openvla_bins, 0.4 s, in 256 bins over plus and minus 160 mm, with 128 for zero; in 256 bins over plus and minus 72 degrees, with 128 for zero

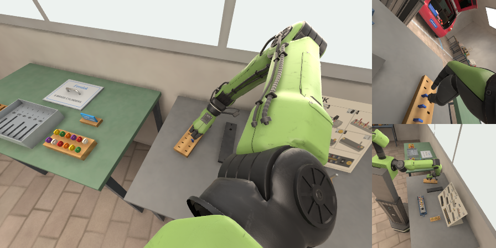R 50 53 727, -29 50 82, -60 57 -56, 4, tips 15 33 124, 16 61 125, 6 43 74, -10 40 66. Base. Head -46 52. Camera 684, 0 -62 -78

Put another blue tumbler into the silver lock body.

128 128 128 128 128 128 10 128 128 128 128 128 128 128 128 128 128 128 128 132 128 131 128 128
